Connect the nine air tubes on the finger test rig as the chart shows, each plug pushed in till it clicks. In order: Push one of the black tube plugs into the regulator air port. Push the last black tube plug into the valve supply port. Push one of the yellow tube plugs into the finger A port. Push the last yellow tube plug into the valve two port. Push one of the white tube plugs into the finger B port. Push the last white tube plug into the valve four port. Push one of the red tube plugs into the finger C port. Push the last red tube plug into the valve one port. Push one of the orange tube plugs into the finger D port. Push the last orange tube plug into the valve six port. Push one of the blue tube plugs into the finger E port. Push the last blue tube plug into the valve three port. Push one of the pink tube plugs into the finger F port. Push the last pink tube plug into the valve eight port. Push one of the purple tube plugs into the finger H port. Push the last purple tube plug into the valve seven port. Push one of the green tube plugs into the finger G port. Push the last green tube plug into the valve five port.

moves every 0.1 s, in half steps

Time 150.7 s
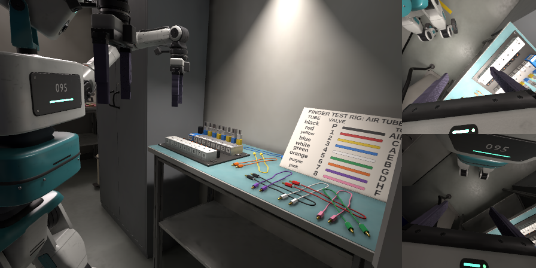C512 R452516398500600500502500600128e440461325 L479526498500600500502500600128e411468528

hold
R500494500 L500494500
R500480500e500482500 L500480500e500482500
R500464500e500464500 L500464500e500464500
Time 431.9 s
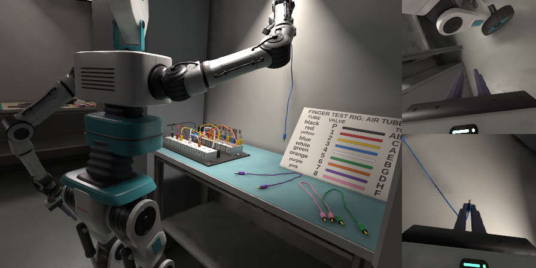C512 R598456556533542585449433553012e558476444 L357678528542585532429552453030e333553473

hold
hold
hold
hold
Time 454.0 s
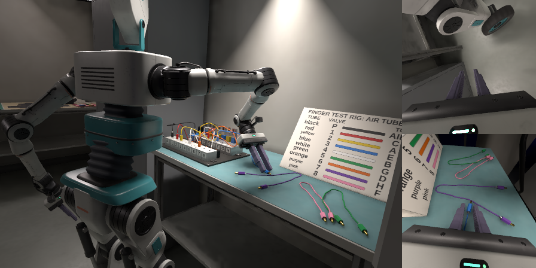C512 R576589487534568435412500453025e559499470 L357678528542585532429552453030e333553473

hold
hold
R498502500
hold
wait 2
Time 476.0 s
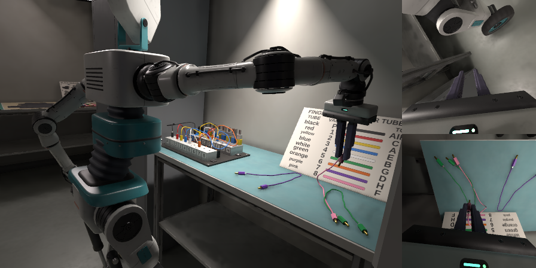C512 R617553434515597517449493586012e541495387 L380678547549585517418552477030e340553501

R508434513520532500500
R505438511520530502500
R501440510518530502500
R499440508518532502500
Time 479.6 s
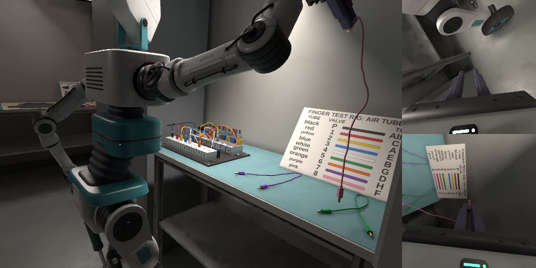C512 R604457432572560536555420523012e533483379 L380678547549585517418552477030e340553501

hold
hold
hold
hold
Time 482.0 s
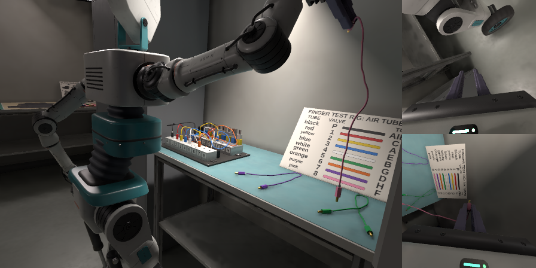C512 R604457432572560536555420524012e533483379 L380678547549585517418552477030e340553501

hold
hold
hold
hold
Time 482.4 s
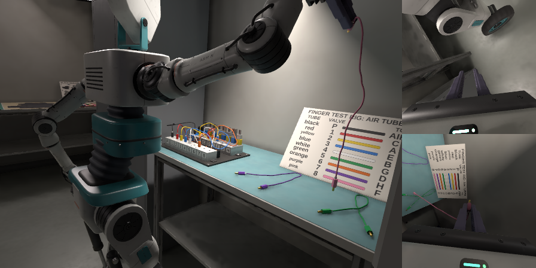C512 R604457432572560536555420523012e533483379 L380678547549585517418552477030e340553501

hold
hold
hold
hold
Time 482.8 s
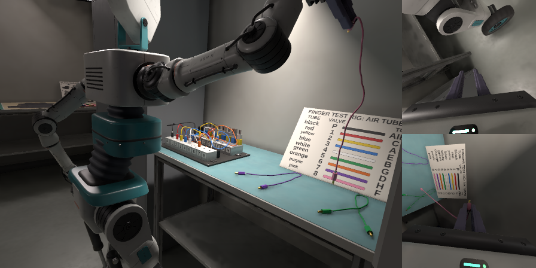C512 R604457432572560536555420524012e533483379 L380678547549585517418552477030e340553501

hold
hold
hold
hold
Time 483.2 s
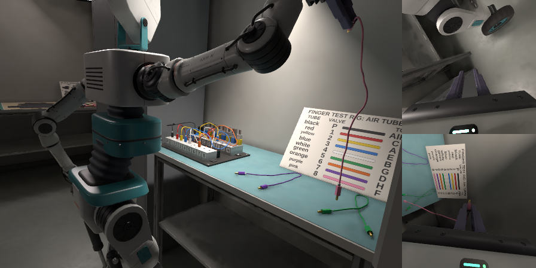C512 R604457432572560536555420523012e533483379 L380678547549585517418552477030e340553501

hold
hold
hold
hold
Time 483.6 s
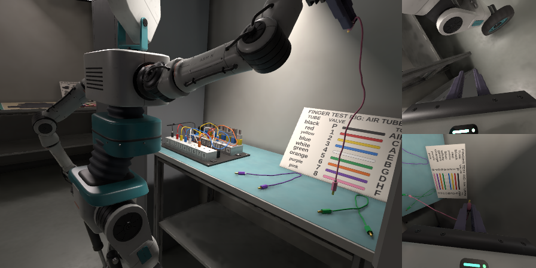C512 R604457432572560536555420523012e533483379 L380678547549585517418552477030e340553501

hold
hold
hold
hold
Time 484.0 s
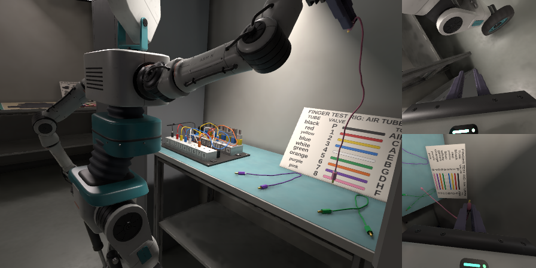C512 R604457432572560536555420524012e533483379 L380678547549585517418552477030e340553501

hold
hold
hold
hold
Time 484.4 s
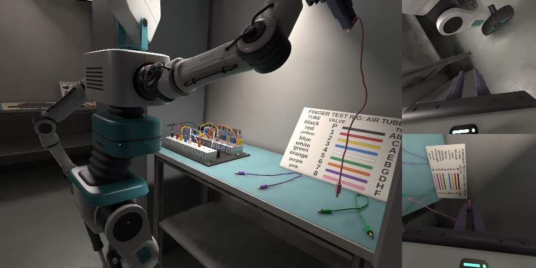C512 R604457432572560536555420523012e533483379 L380678547549585517418552477030e340553501

hold
hold
hold
hold
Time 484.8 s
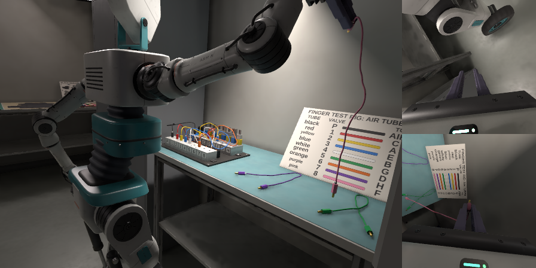C512 R604457432572560536555420523012e533483379 L380678547549585517418552477030e340553501

hold
hold
hold
hold
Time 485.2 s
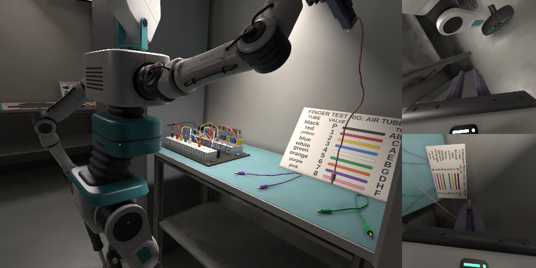C512 R604457432572560536555420524012e533483379 L380678547549585517418552477030e340553501

hold
hold
hold
hold
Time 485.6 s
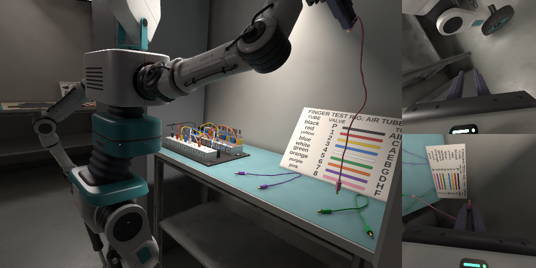C512 R604457432572560536555420524012e533483379 L380678547549585517418552477030e340553501

hold
hold
hold
hold
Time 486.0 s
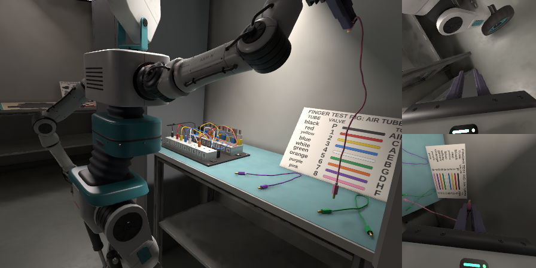C512 R604457432572560536555420524012e533483379 L380678547549585517418552477030e340553501

hold
hold
hold
hold
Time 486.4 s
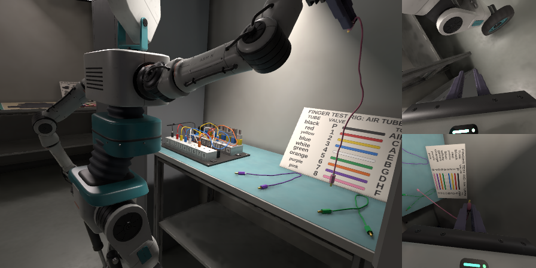C512 R604457432572560536555420524012e533483379 L380678547549585517418552477030e340553501

hold
hold
hold
hold
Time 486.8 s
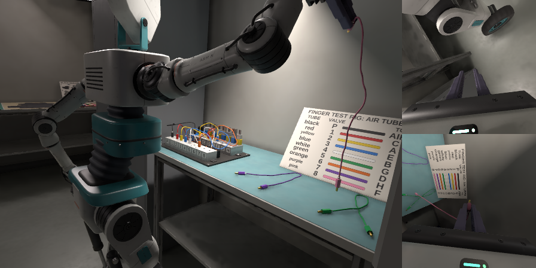C512 R604457432572560536555420524012e533483379 L380678547549585517418552477030e340553501

hold
hold
hold
hold
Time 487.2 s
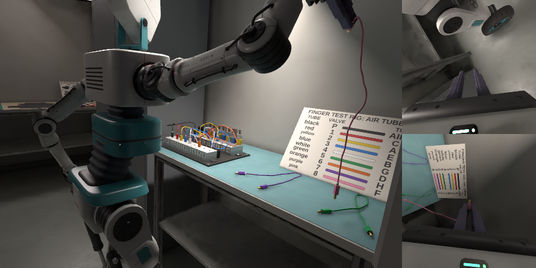C512 R604457432572560536555420524012e533483379 L380678547549585517418552477030e340553501

hold
hold
hold
hold
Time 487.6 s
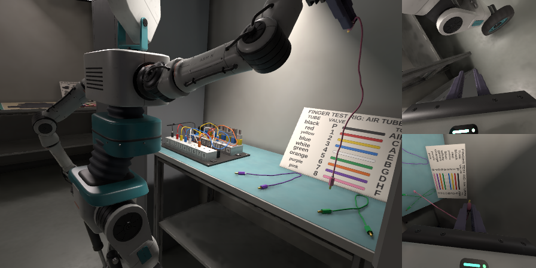C512 R604457432572560536555420523012e533483379 L380678547549585517418552477030e340553501

hold
hold
hold
hold
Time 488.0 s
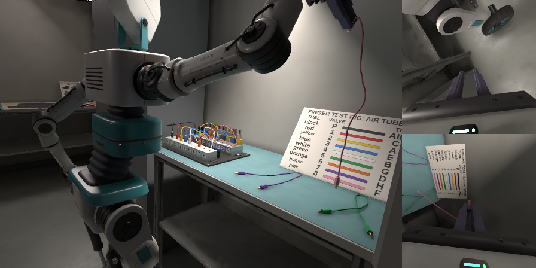C512 R604457432572560536555420524012e533483379 L380678547549585517418552477030e340553501

hold
hold
hold
hold
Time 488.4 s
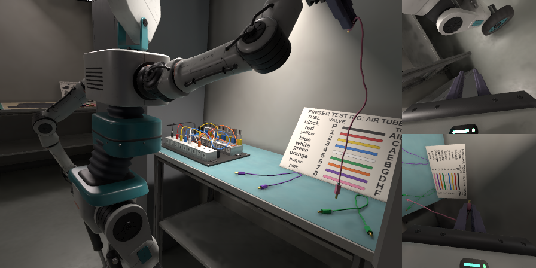C512 R604457432572560536555420524012e533483379 L380678547549585517418552477030e340553501

hold
hold
hold
hold
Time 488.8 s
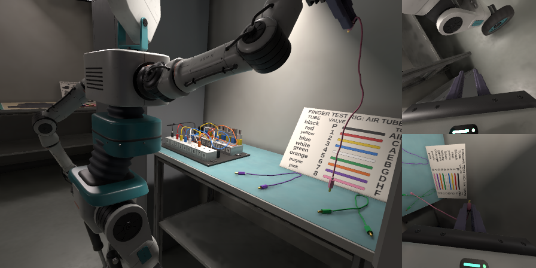C512 R604457432572560536555420523012e533483379 L380678547549585517418552477030e340553501

hold
hold
hold
hold
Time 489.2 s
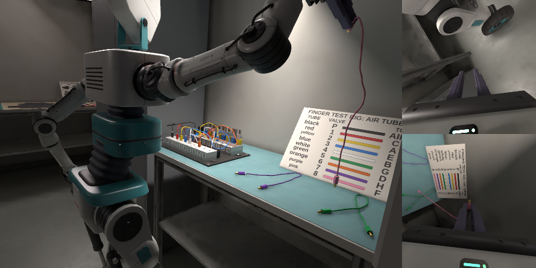C512 R604457432572560536555420524012e533483379 L380678547549585517418552477030e340553501

hold
hold
hold
hold
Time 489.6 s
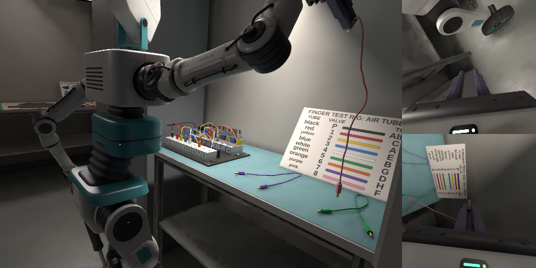C512 R604457432572560536555420524012e533483379 L380678547549585517418552477030e340553501

hold
hold
hold
hold
